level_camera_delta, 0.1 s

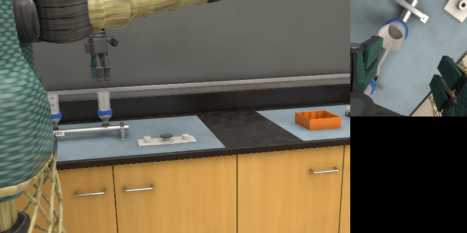R -293 199 1540, 0 100 1, 40 1 -92, 78. Base. Camera 1357, -1 23 97, 100 4 0

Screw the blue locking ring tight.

R501498490499500500500 B500500500
